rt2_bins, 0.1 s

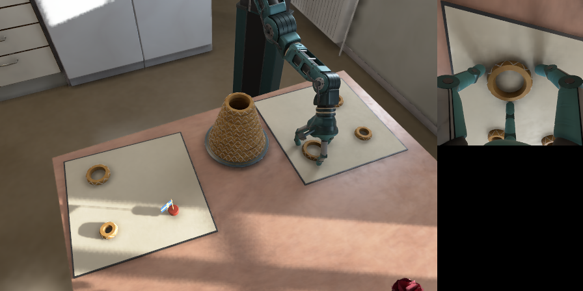R 349 522 20, 0 0 -100, -76 -65 0, 99, tips 0 -58 152, 50 29 153, -50 29 153. Base. Camera 1143 707 948, -50 -38 -78, -61 79 0

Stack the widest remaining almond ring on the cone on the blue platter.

0 128 128 128 128 128 128 83 128 128 128 128 128 128 128 128 128 128 128 128
